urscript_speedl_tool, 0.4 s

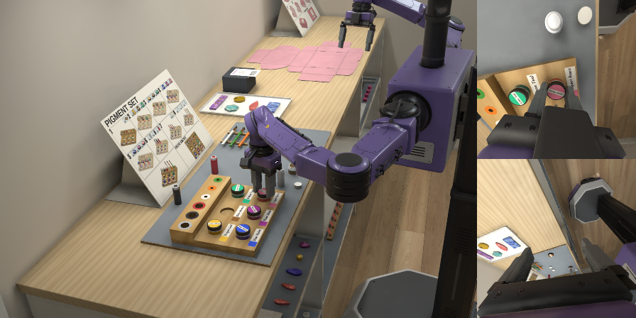R 389 649 1947, -21 92 -33, 84 0 -54, 94. L 20 826 1277, 0 100 0, 74 0 -67, 37. Base. Camera 885, -3 49 87, 100 6 0

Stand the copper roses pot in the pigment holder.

speedl(in_tool([0.000, 0.000, 0.000, 0.00, 0.00, 0.00]), a=5) # right
rq_move(0) # right
speedl(in_tool([0.000, 0.000, 0.001, 0.00, 0.00, 0.00]), a=5) # left
rq_move(123) # left
set_base([0.000, 0.000, 0.000])
